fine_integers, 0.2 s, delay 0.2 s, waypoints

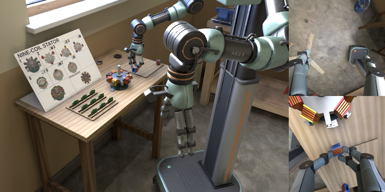R 305 -376 72, 3 -2 -100, 40 -91 3, 15, tips 0 -17 145, 12 19 147, -12 10 144. L 464 547 375, 0 0 -100, 0 -100 0, 126, tips 0 75 145, 12 -74 147, -12 -74 147. Base. Camera 711 1053 835, -26 -80 -54, -96 29 4
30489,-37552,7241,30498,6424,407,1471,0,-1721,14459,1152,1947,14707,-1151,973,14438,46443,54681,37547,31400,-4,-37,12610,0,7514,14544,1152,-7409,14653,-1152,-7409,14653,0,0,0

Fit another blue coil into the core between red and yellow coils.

33230,-34904,7274,30905,3463,470,0,0,-1091,14262,1152,898,14397,-1151,982,14440,46457,54720,37532,31404,-2,-20,12610,0,7516,14543,1151,-7410,14652,-1152,-7410,14652,-3,-6,-3
